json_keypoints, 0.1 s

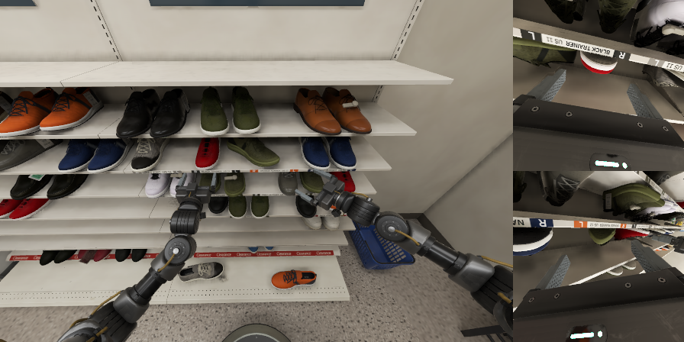R 609 -205 1045, 75 65 -12, -65 69 -33, 110. L 636 228 1048, 100 3 0, -3 100 2, 110. Base. Head 0 42. Camera 134 -2 1530, 74 0 -67, 0 -100 0
{"right": {"points": [519.2, -282.9, 1059.4, 651.3, -249.4, 1065.8, 567.2, -160.4, 1023.4]}, "left": {"points": [515.9, 224.8, 1048.3, 633.9, 293.4, 1050.0, 637.8, 163.6, 1046.8]}, "base": [0.0, 0.0, 0.000], "head": [-0.002, 0.733]}

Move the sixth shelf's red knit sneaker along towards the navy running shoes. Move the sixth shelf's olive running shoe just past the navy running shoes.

{"right": {"points": [528.3, -253.1, 1052.5, 656.1, -205.5, 1053.1, 558.9, -120.8, 1040.1]}, "left": {"points": [515.1, 221.7, 1048.3, 633.0, 290.3, 1048.2, 637.0, 160.4, 1048.4]}, "head": [0.000, 0.733]}
